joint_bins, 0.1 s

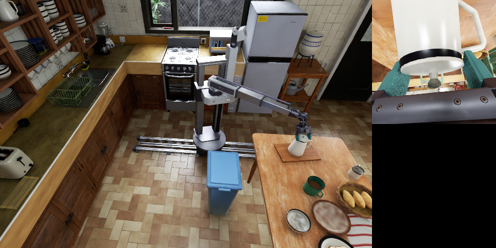R joints -40 219 219 -23 -66 47, 789 541 55, 55 -1 -84, 2 100 0, 90. Torso joints 637. Base. Camera 1700 -590 1297, -71 12 -69, 18 98 -2

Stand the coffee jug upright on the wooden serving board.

128 128 128 128 128 128 255 128 128 128 128
